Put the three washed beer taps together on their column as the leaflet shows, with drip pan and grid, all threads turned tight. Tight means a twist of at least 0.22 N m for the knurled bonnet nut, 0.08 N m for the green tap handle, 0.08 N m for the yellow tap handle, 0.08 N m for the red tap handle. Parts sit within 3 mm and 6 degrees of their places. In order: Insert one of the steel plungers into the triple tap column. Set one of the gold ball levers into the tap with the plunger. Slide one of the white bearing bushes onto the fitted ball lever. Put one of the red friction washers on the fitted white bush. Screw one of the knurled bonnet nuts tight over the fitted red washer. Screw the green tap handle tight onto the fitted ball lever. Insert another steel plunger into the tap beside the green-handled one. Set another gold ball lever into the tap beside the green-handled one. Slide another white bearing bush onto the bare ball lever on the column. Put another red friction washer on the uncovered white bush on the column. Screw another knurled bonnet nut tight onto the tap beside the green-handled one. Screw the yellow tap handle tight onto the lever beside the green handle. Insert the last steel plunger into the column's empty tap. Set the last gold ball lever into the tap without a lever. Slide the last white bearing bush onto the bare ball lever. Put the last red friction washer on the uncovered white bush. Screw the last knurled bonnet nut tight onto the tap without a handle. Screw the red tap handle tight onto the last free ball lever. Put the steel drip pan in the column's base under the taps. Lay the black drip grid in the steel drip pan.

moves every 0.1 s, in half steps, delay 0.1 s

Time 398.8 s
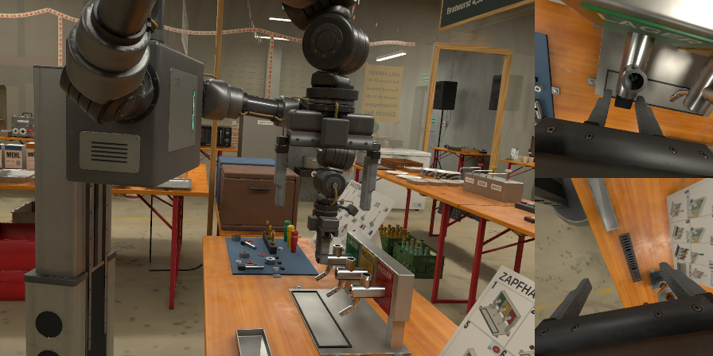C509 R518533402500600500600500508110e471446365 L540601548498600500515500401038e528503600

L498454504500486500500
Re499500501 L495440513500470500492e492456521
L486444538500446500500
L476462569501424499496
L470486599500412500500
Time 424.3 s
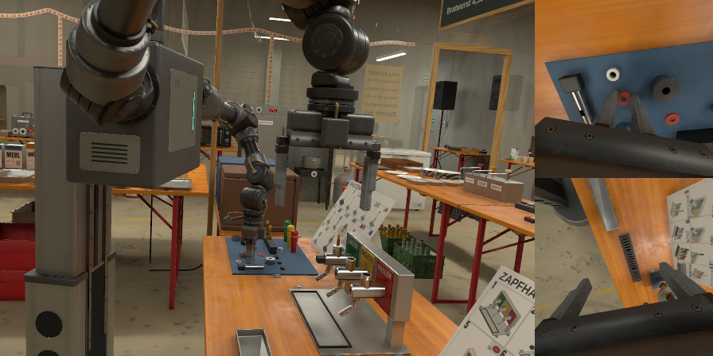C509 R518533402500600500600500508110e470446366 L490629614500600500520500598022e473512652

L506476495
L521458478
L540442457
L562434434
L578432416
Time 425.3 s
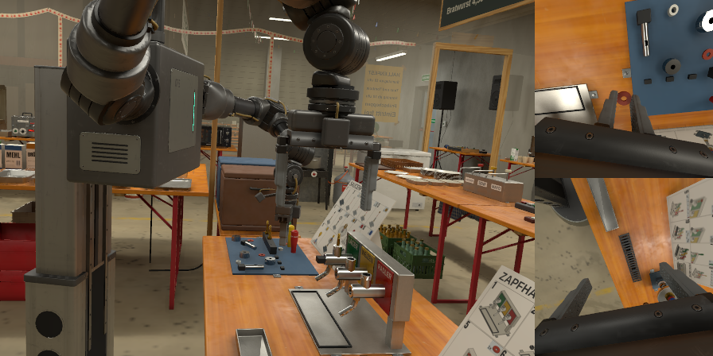C509 R518533402500600500600500508110e471446366 L518601585500600500520500598022e499505639

L588430407
Re499500499 L587430405e580438407
L585432407e571430401
L582434412e557434406
L573446420e544442410
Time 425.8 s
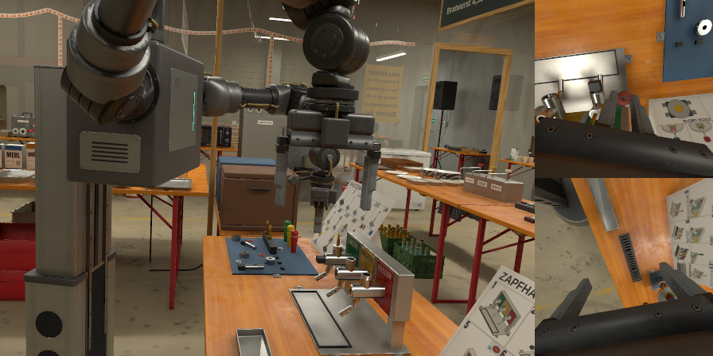C509 R518533402500600500600500508110e471446366 L540583561500600500520500598022e521492616

L559468440e531460430
L540490460
L518510484
L506516495
L501512501
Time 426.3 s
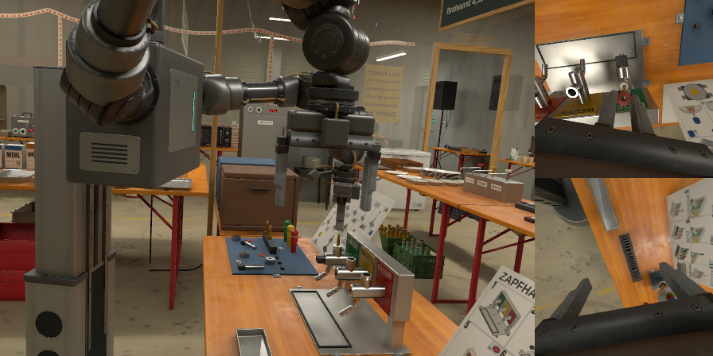C509 R518533402500600500600500508110e470446366 L551578550500600500520500598022e528484600

hold
hold
hold
L499506501
L499512501
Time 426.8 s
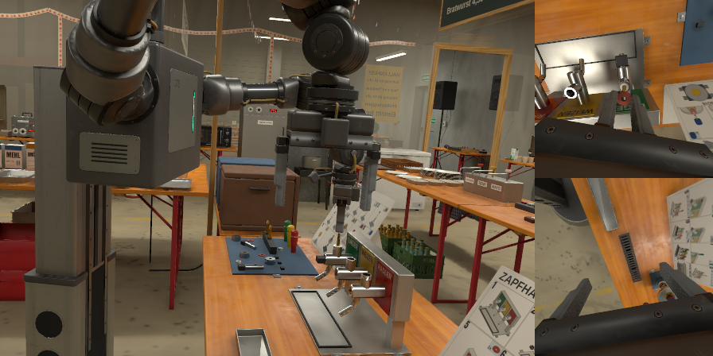C509 R518533402500600500600500508110e470446366 L551580550500600500520500598022e528485600

L500514500
L500512500
L500508500
hold
hold
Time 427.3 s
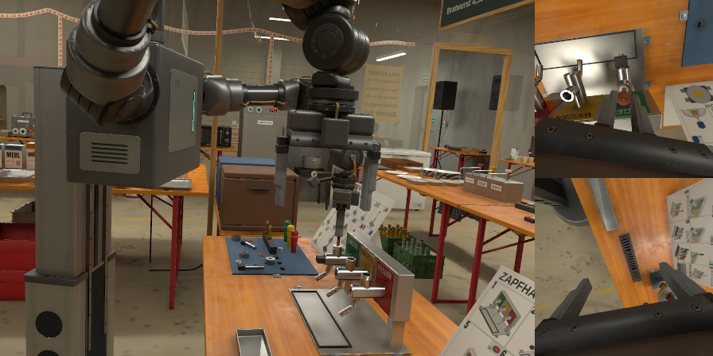C509 R518533402500600500600500508110e470446366 L551583550500600500520500598022e529487600

hold
L500508500
L500520500
L500530500
L500534500
L500528500
L499518501500500500512
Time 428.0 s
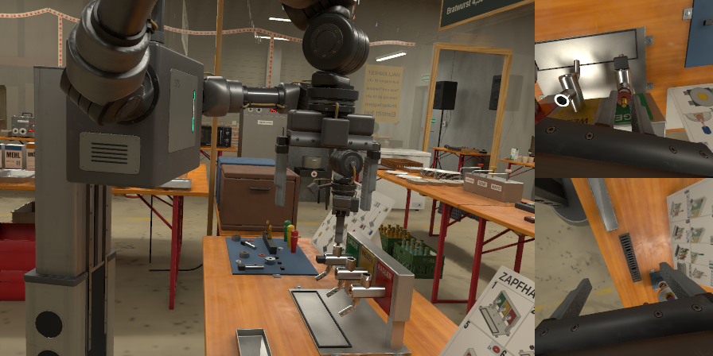C509 R518533402500600500600500508110e470446366 L551588550500600500520500598022e529491599

hold
hold
hold
hold
hold
L500488500
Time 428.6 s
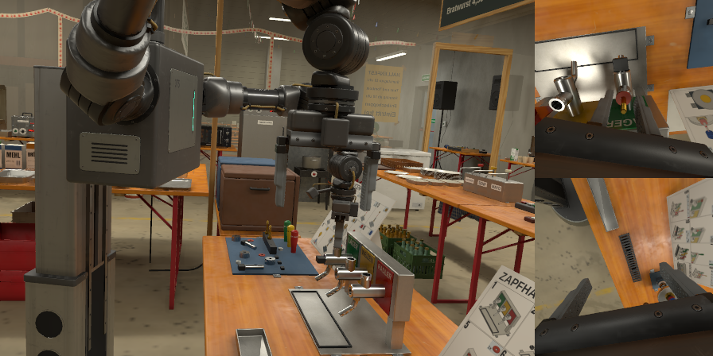C509 R518533402500600500600500508110e470446366 L551590550500600500520500598034e529493599

L499476501
L491464505
L480462513501498499516
L456484532500496500500e482484536
L432512553500494500500
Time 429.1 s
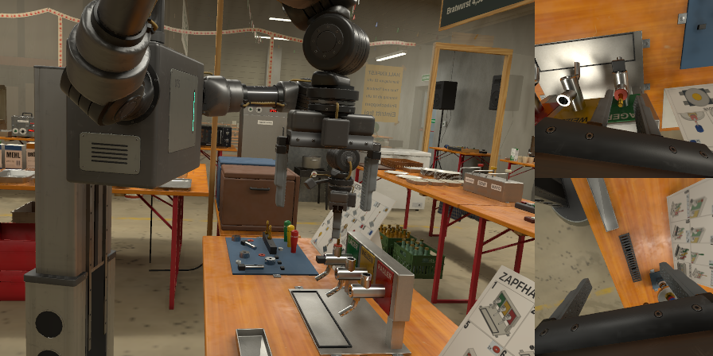C509 R518533402500600500600500508110e470446366 L548583552501600500519500598039e528489602

L415538576500492500500
L411552592500492500500
L417554605499492501500
L423552613499492501500e417532602
L432550618500492500500
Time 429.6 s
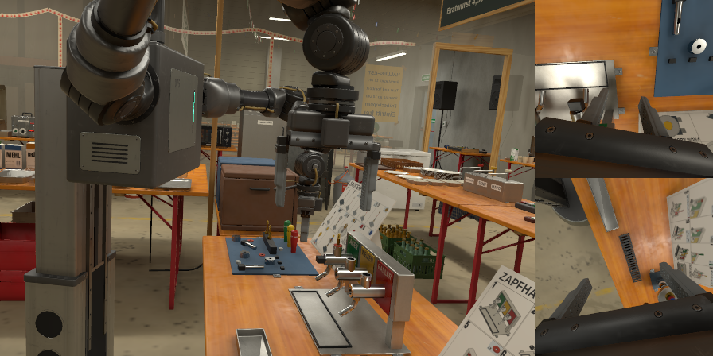C509 R518533402500600500600500508110e470446365 L528594574500600500512500599050e516495623

L436550620500492500500
L438550621501492501500
L441550621500492500500
L450550607500492500500
L457550589500494500500
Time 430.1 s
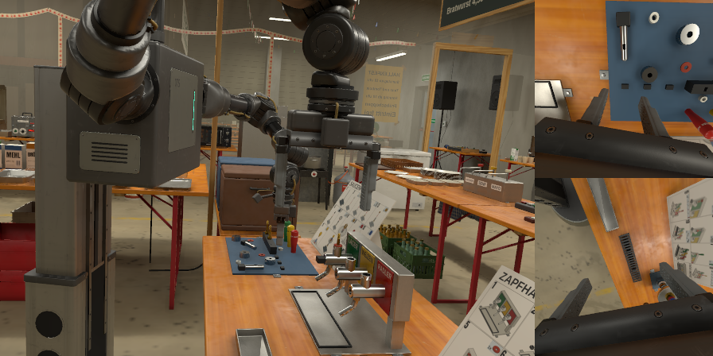C509 R518533402500600500600500508110e470446365 L512607605500600500505500600050e489501646

L474538557501496499500
L486526529
L497512508
hold
hold
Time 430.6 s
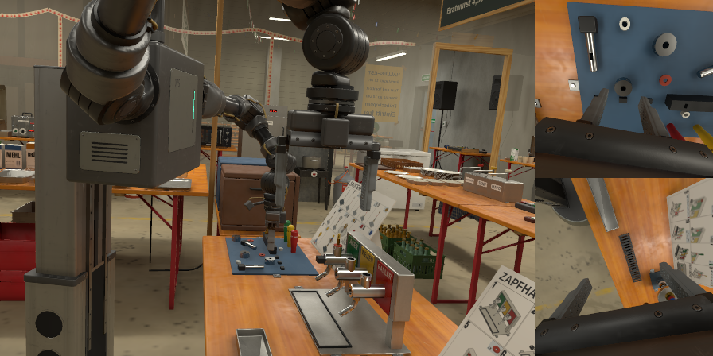C509 R518533402500600500600500508110e471446365 L507615615500600500503500600050e478504652

L500500500
L500502500
L501510499
L501520499
L501536499
L499548499
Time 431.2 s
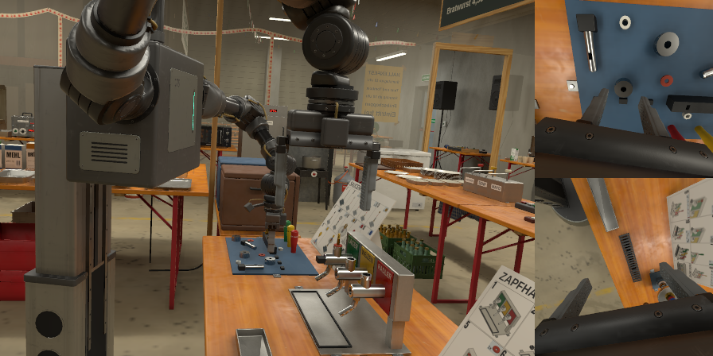C509 R518533402500600500600500508110e471446365 L507617615501600500503500600050e479505651

L500546500
L499538501
L500524500e499518499
L500514500e494516500
Le497508500
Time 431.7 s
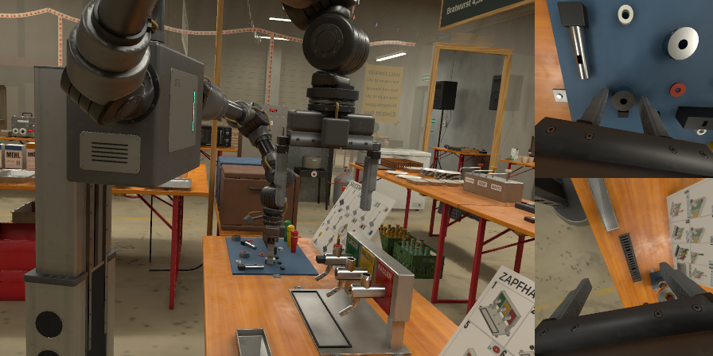C509 R518533402500600500600500508110e471446365 L507627615500600500503500600050e483511649

hold
hold
L500500500500500500492
hold
hold
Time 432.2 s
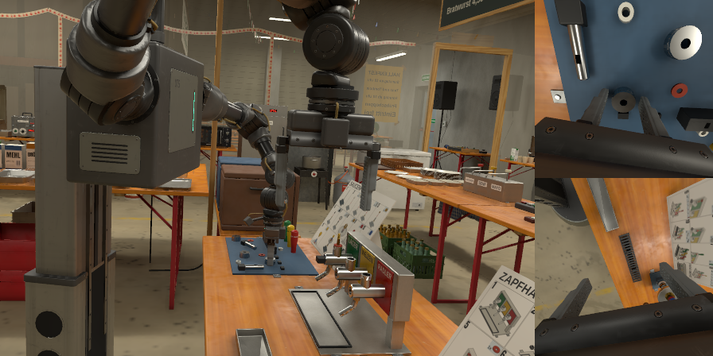C509 R518533402500600500600500508110e470446366 L507628615500600500503500600043e482512649

L499498499500500500492
hold
L500500500500500500492
hold
hold
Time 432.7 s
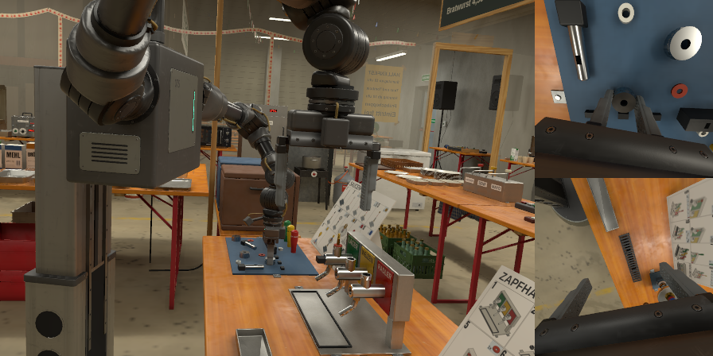C509 R518533402500600500600500508110e470446366 L507628615500600500503500600034e482512649

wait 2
L500488500
L503474497
L513448491
L523424484500502500500
L541402470500506500500
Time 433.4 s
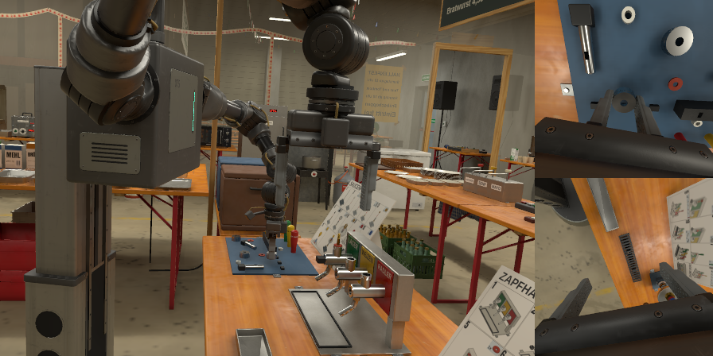C509 R518533402500600500600500508110e470446366 L509621614501600500503500600034e481509650

L552396457500506503500
L563402436500506503500
L564418419501506501500
L566434400501508501500e600474437
L566442389500508500500e606472423
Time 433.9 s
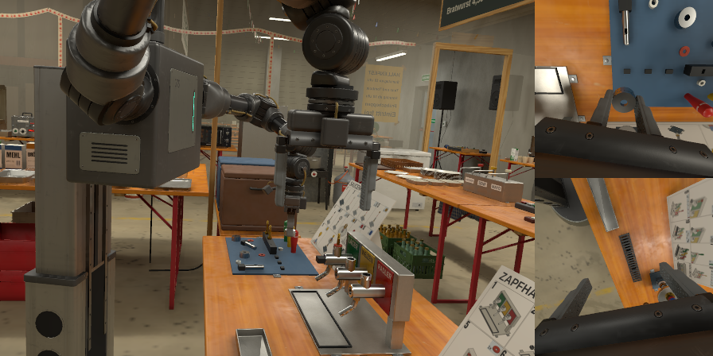C509 R518533402500600500600500508110e470446366 L523597599500600500508500600034e490501646

L565446385500508500500e603470414
Re499502501 L561448386500506500500e597456407
L562446385500506500500e588452398
L563446386500506500500e577452398
L560450392500508500500e564450396
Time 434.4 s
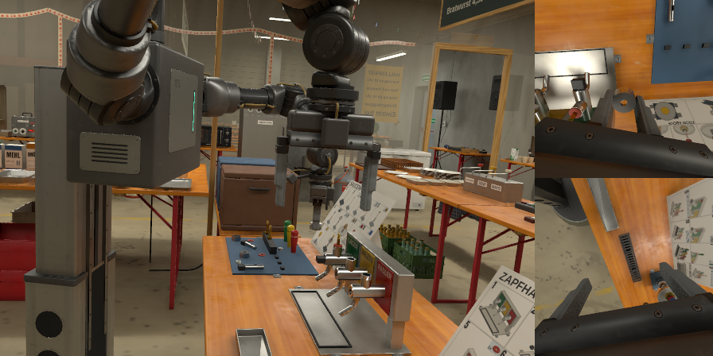C509 R518533402500600500600500508110e470446366 L539583570500600500515500599034e516492623

L559458402499508499500e552450400
L545480428
L531498454
L515514481
L504516496
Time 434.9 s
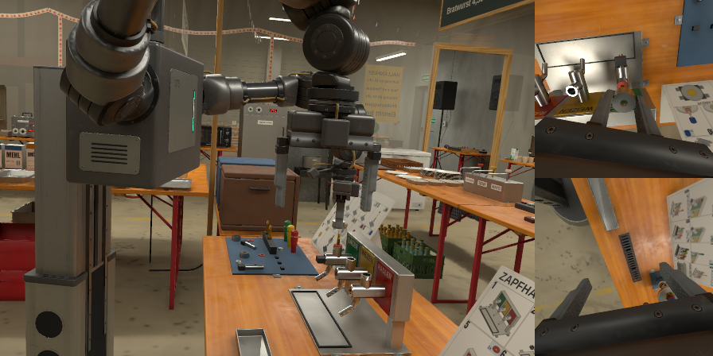C509 R518533402500600500600500508110e470446366 L551577550500600500519500598034e527484601

L500510503500502500500
L499504501
L499500499500500500500
hold
hold
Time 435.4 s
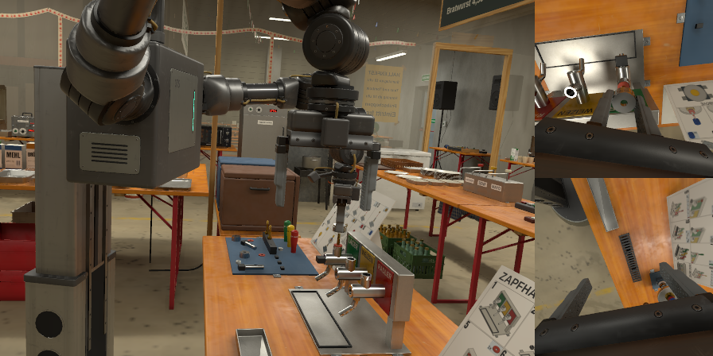C509 R518533402500600500600500508110e470446366 L551579550500600500519500598034e528485600

L500506503
L500514503
L500526500
L501536499
L500542500
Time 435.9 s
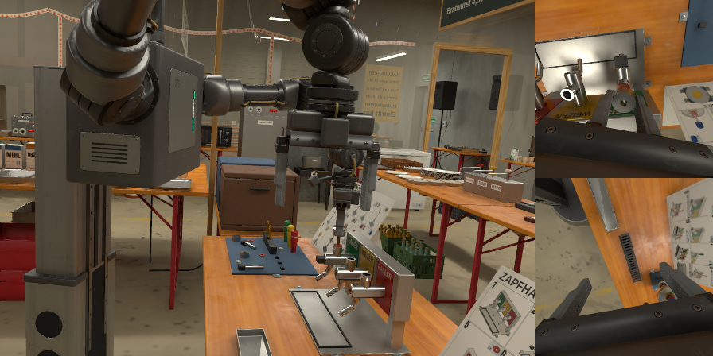C509 R518533402500600500600500508110e470446366 L551583550500600500519500598034e528487600

L500540500
L499530499
L500516500
L499506501
hold
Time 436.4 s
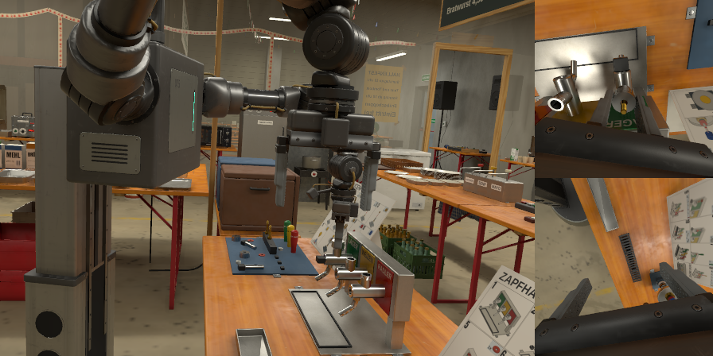C509 R518533402500600500600500508110e470446366 L551591550500600500519500598034e529493599

hold
hold
L500502500500550500500e502490493
L500502500500600500500
L500502500500624500500e503478489
L500502500500624500500
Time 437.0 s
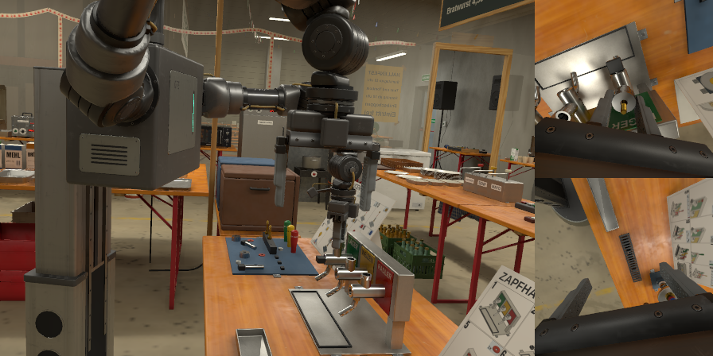C509 R518533402500600500600500508110e470447366 L551591550500600500551500586034e529492598

L500502500500624500500
L500502500500626500500e503478483
L500502500500624500500
L500502500500624500500e502494490
L500502500500624500500
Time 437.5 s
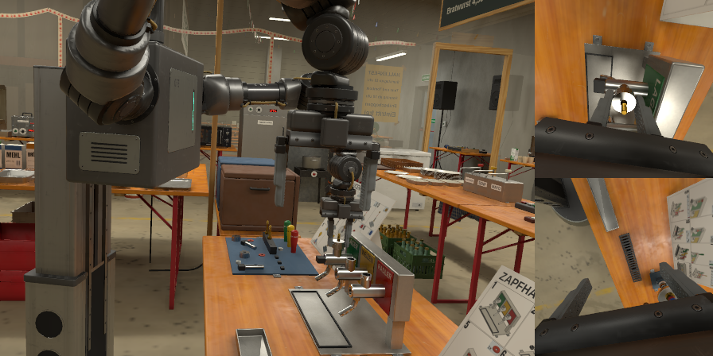C509 R518533402500600500600500508110e470446366 L551591550500600500600500492034e530486596

L500502500500626500500e500504503
L500502500500624500500
L500502500500626500500e500500500
L500502500500626500500e500506500
L500502500500624500500
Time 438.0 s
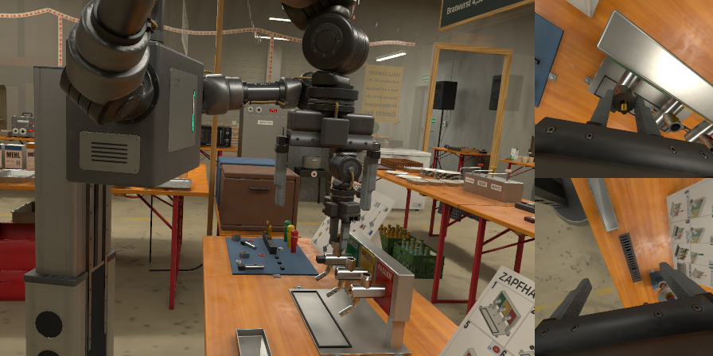C509 R518533402500600500600500508110e470446366 L551591550500600500536500407034e530485595

L500502500500624500500e502502496
L500502500500626500500
L500502500500626500500e500504500
L500502500500626500500e500506500
L500502500500624500500
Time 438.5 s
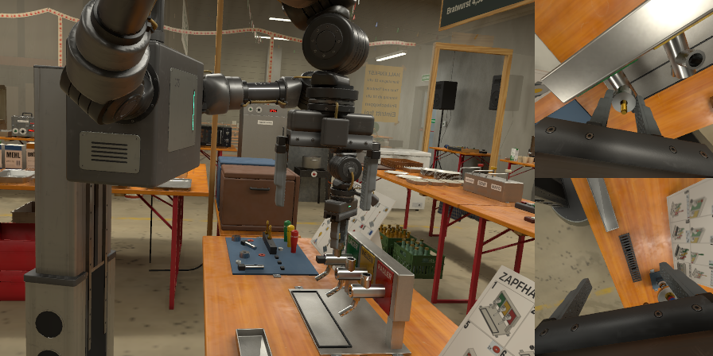C509 R518533402500600500600500508110e471446366 L551591550500600500432500427034e530485595

L500502500500624500500e500506503
L500502500500624500500
L500502500500616500500e500506503
L500502500500576500500
L500502500500530500510e500510503
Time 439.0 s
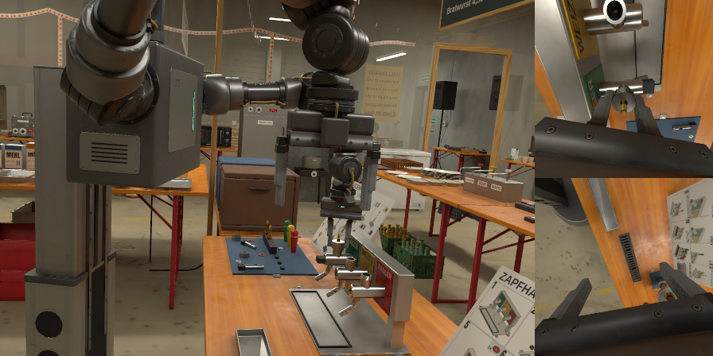C509 R518533402500600500600500508110e470446366 L551591550500600500404500527034e530486595

L500502500500504500508
hold
hold
L500500500500492500500
L500500500500450500500
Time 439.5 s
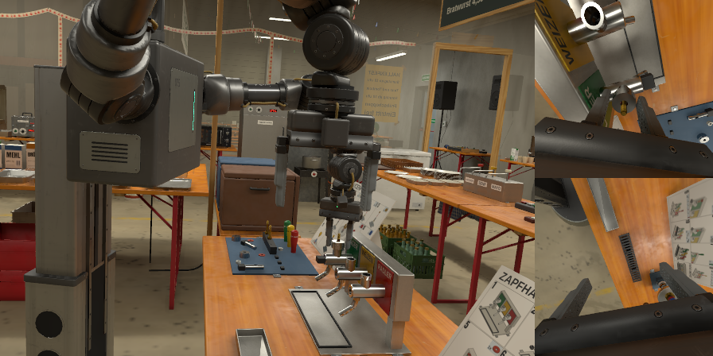C509 R518533402500600500600500508110e471446366 L551591550500600500408500539042e530487596

L500500500500404500500
L500500500500380500500
L500500500500376500500
L500500500500374500500
L500500500500376500500e497518508
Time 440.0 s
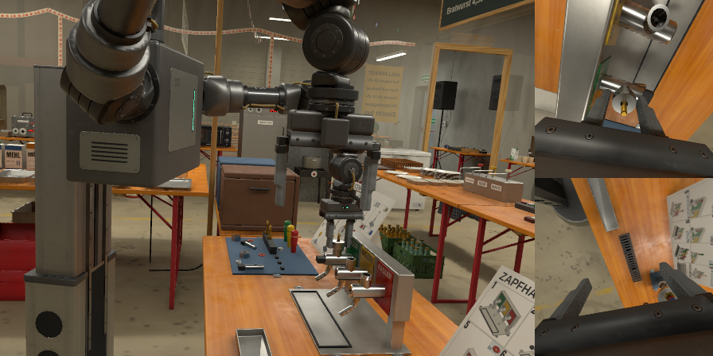C509 R518533402500600500600500508110e471446366 L551591550500600500407500463042e530492598

L499500501501376499500
L500498500501378499500
Re500502500 L499500499500378500500e497516506
L500500500500376500500
L500500500500376500500e497514506
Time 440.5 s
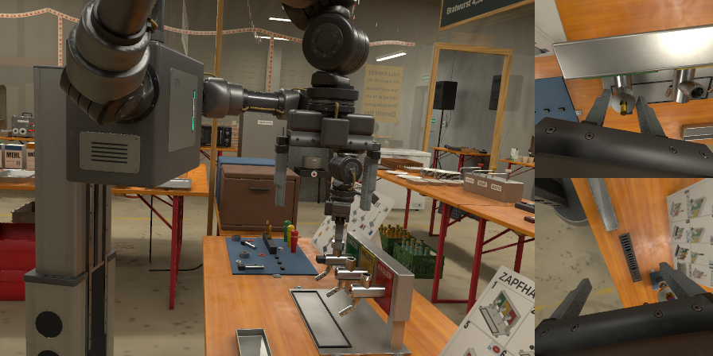C509 R518533402500600500600500508110e470446366 L551591550500600500492500400042e529497600

L500500500500374500500e500498500
L500500500500376500500
L500498500501376499500e499502501
L499502501500374500500e501498499
L500500500500376500500
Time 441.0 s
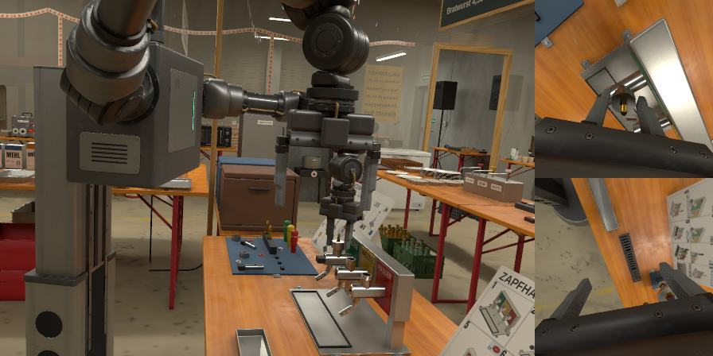C509 R518533402500600500600500508110e470446366 L551591550500600500586500449042e529498601

L500500500500376500500e503500497
L499502501500376500500e503496497
L500498500500376500500
L500498500500374500500e501500499
L499502501500376500500e500500500
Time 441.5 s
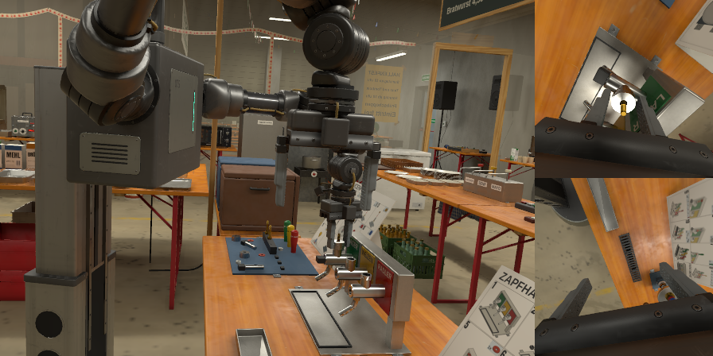C509 R518533402500600500600500508110e470446366 L551591550500600500583500556042e529498600

L500498500500382500500
L500500500500426500500
L500500500500472500492
hold
hold
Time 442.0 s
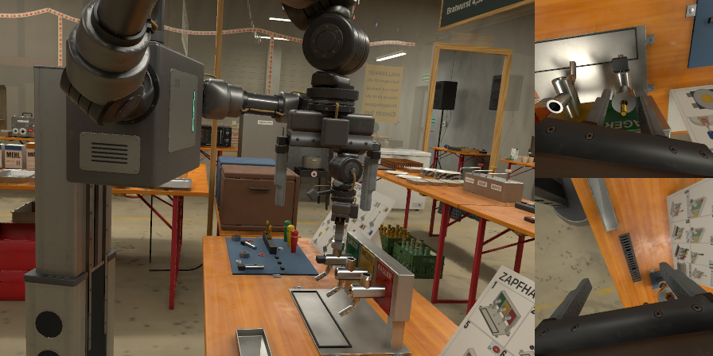C509 R518533402500600500600500508110e470446366 L551591550500600500520500598042e529499601

L499500499500500500492
hold
hold
L500500500500510500492
L500500500500550500500e502484496
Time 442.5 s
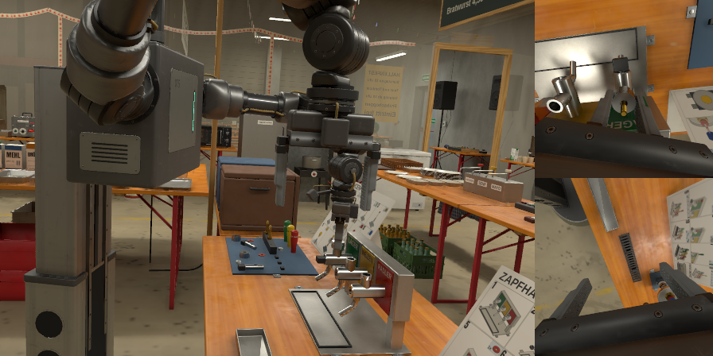C509 R518533402500600500600500508110e470446366 L551591550500600500520500598034e529499601

L500500500500594500500
L500500500500618500500
L500500500500622500500
L500500500500624500500e503476492
L500500500500624500500
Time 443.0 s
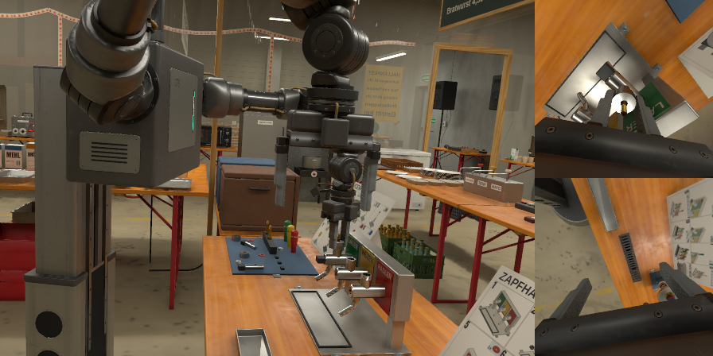C509 R518533402500600500600500508110e471446365 L551591550500600500583500556033e529496600

L500500500500626500500
L500500500500626500500
L500500500500624500500e503476489
L500500500500622500500
L500500500501624501500
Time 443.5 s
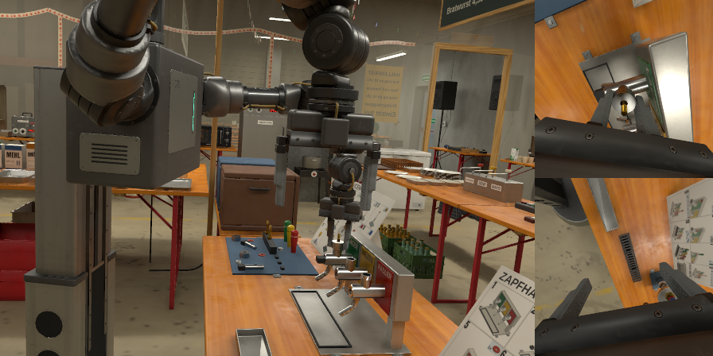C509 R518533402500600500600500508110e470446366 L551591550500600500587500451033e530490597

L500500500501626501500
L500500500500626500500
L500500500500624500500e500492497
L500500500500622500500e500500500
L500500500500624500500e500504500
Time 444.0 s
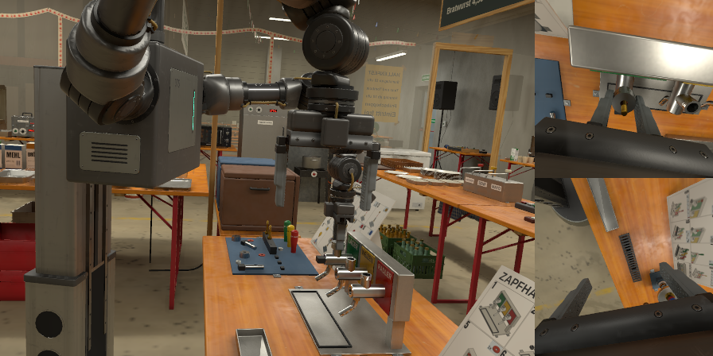C509 R518533402500600500600500508110e470446366 L551592550500600500494500400033e530486595

L500500500500624500500
L500500500500624500500e500504500
L500500500500624500500
L500500500500624500500e500502500
L500500500500624500500e500500500
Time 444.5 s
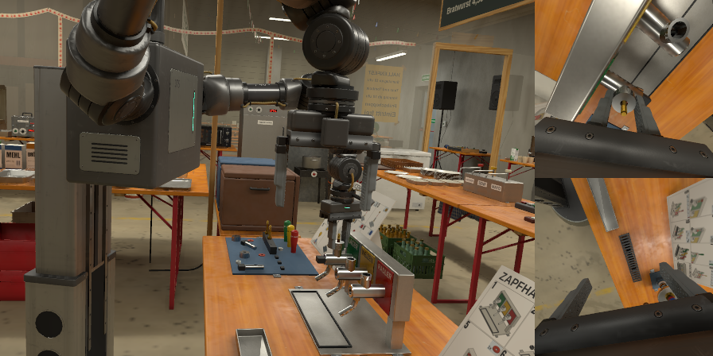C509 R518533402500600500600500508110e470446366 L551592550500600500408500460033e530486595

L500500500500616500500
L500500500500576500500
hold
hold
hold
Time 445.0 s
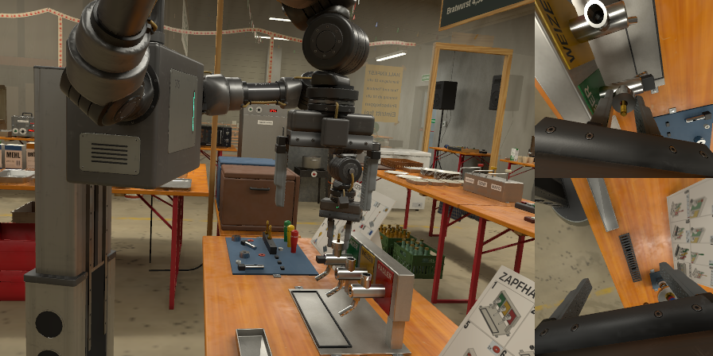C509 R518533402500600500600500508110e470446366 L551592550500600500407500536033e530485595

L500500500500500500510
L500500500500500500509
hold
hold
L500500500500474500500
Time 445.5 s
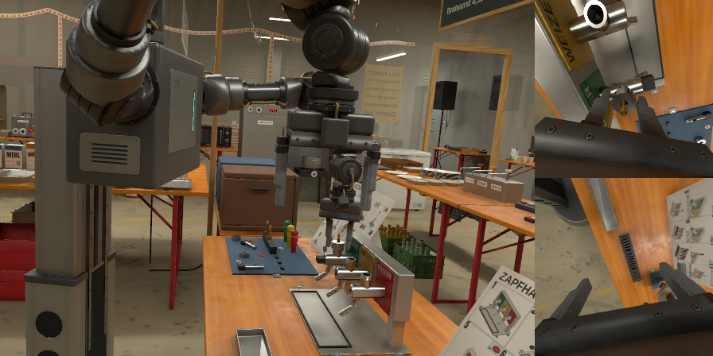C509 R518533402500600500600500508110e470446366 L551592550500600500407500536042e530485595

L500500500500426500500
L500500500500390500500
L499500501500378500500
L500500500500378500500
L500500500500376500500e498514507
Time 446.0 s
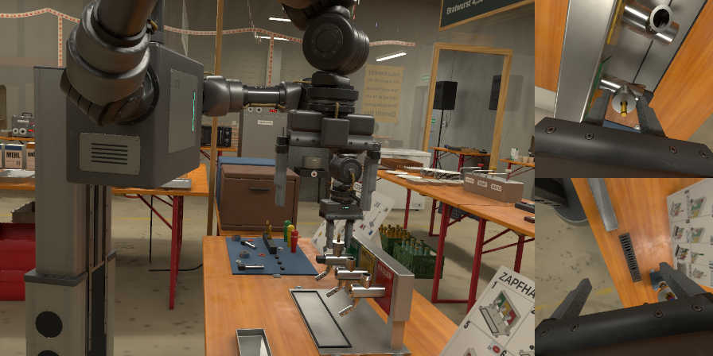C509 R518533402500600500600500508110e470446366 L551592550500600500408500460042e530489597

L500500500501376499500
L500500500501376499500
L499500501500376500500
L499500501500376500500
L500500500500376500500
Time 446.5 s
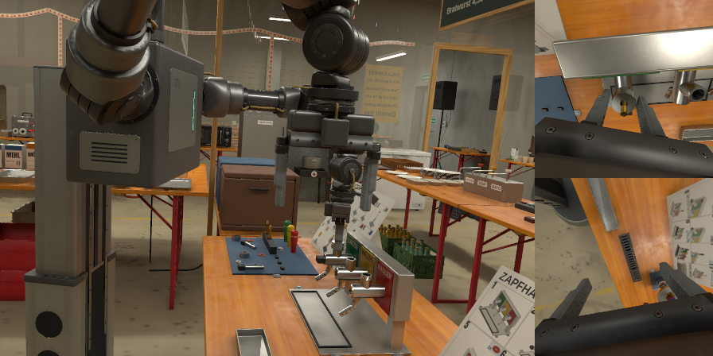C509 R518533402500600500600500508110e471446365 L551592550500600500495500400042e529494599

L500500500500376500500e498518504
L500500500500376500500
L499500499500376500500e501504499
L500500500500376500500e503496497
L500498500500378500500
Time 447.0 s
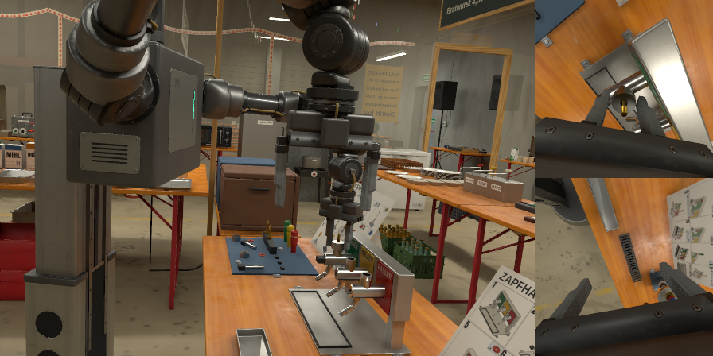C509 R518533402500600500600500508110e470446366 L551592550500600500587500451042e529499601

L499500501500376500500e501496499
L500500500500376500500
L500500500500376500500e500502500
L499502501500376500500e501496499
L500498500500378500500
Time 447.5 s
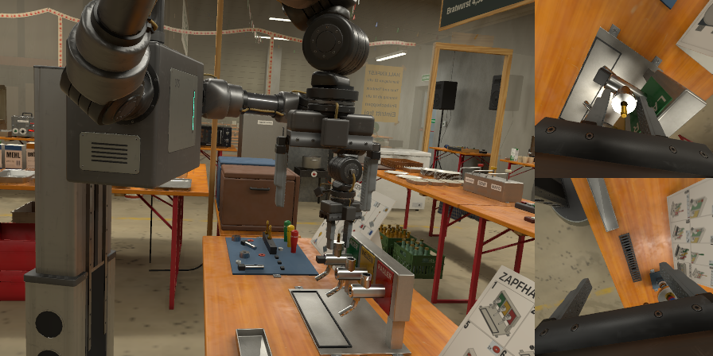C509 R518533402500600500600500508110e471446366 L551592550500600500583500556042e529499601

L500498500500376500500e500504500
L499500501500402500500
L501500499500450500500
L500502500500486500492
hold
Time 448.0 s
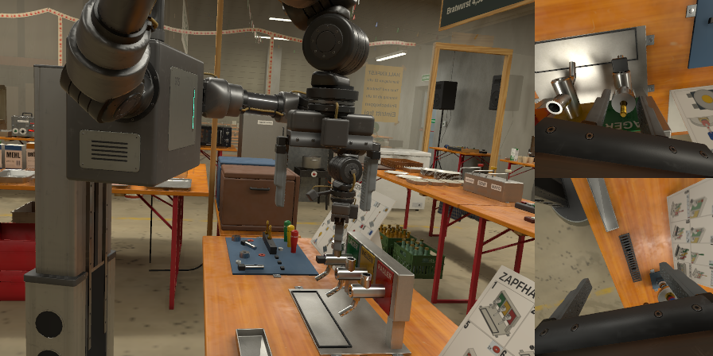C509 R518533402500600500600500508110e471446365 L551592550500600500520500598042e529499601

hold
L497500500500500500492
hold
L499500501500500500492
L499500501500528500500
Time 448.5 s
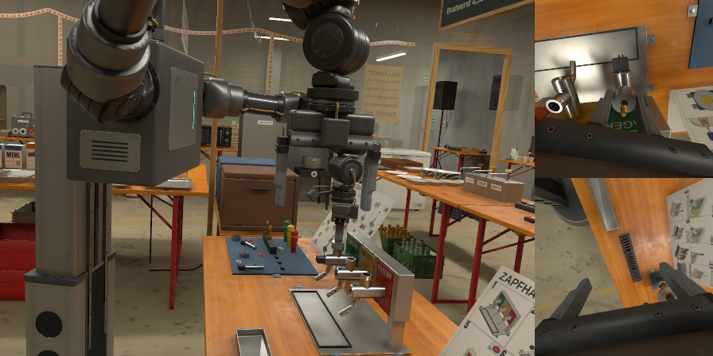C509 R518533402500600500600500508110e471446365 L551592550500600500520500598034e529499601

L499500501500574500500
L499500501500610500500
L499500501500622500500e506482495
L499500501500622500500
L499500501500622500500
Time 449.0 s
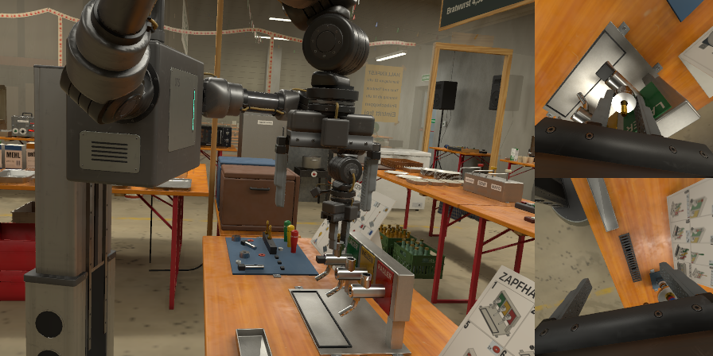C509 R518533402500600500600500508110e471446365 L551592550500600500583500556034e529497600

L499500501501626501500e505478490
L499500501501626501500
L500500500500624500500e503476489
L501500501500624500500
L501500501500622500500
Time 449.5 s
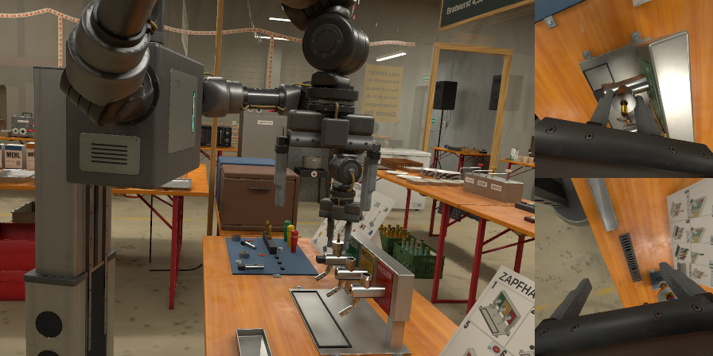C509 R518533402500600500600500508110e470446366 L551592550500600500587500451034e530492598

L501500501500624500500e503476489
L501500501500624500500
L501500501501622499500
L501500501501622499500e500496500
L501500501500624500500
